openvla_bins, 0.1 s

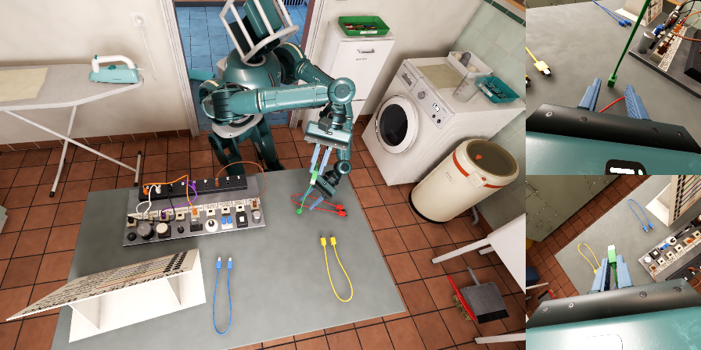R 147 -16 688, -21 91 36, -96 -27 11, 13. L 184 116 1046, -71 70 1, -64 -66 39, 43. Base. Camera 968, 6 -57 -82

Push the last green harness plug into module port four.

128 128 128 128 128 128 0 123 133 128 129 128 128 100 128 128 128
